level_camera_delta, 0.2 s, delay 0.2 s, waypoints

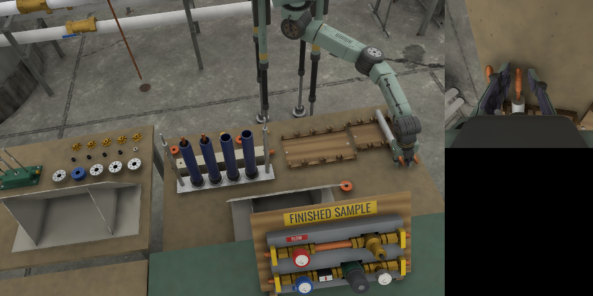R 578 1295 831, 18 98 2, -98 18 -10, 34. Base. Camera 2007, -11 79 60, 99 13 0

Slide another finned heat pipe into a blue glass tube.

R501505500500500500466 B500500500
